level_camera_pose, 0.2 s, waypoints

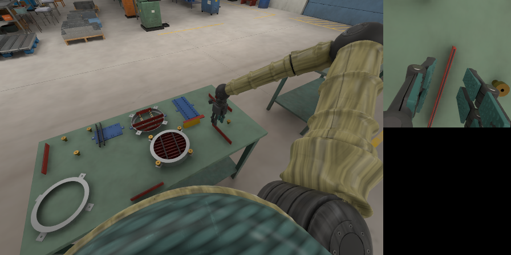R 172 693 659, -1 100 0, 85 1 52, 42. Base. Camera 777, 0 76 65, 100 0 0
R543673415499600500585501552042 B500500500

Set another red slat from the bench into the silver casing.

R545675412499600500586500552022
